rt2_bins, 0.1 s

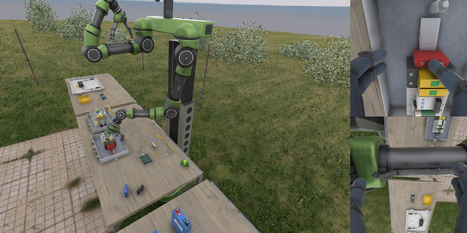R 242 -241 1631, 0 0 -100, 100 0 0, 126, tips 0 -75 146, 12 74 147, -12 74 147. L 483 -48 950, 1 0 -100, 97 -23 1, 63, tips 0 39 147, 12 -41 146, -12 -41 147. Base. Camera 814 943 1800, -58 -62 -54, -75 66 4

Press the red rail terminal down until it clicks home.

0 128 128 128 128 128 128 0 128 128 128 128 128 128 128 128 128 132 139 136 128 128 135 119 128 131 128 128 125 128 128 126 127 128 128 128
